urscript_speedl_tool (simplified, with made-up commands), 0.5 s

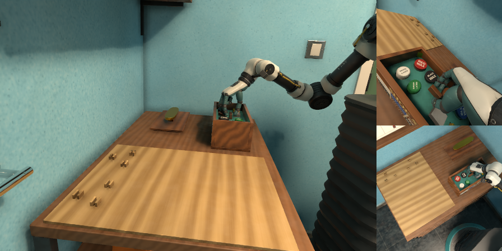R 194 289 1046, -1 99 -10, -97 -4 -24, 28, tips 15 25 124, 23 68 126, 6 68 125, -10 41 61, -22 39 56. Base. Camera 395, 2 32 95, 100 -5 0

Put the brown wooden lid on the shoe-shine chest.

speedl(in_tool([-0.065, 0.054, -0.101, 0.00, -0.05, 0.22]), a=5)
rq_move(182)
set_thumb([0.000, 0.000, 0.000])
set_index([0.000, 0.000, 0.000])
set_middle([0.000, 0.000, 0.000])
set_ring([0.000, 0.000, 0.008])
set_little([0.000, 0.000, 0.000])
set_base([0.000, 0.000, 0.000])
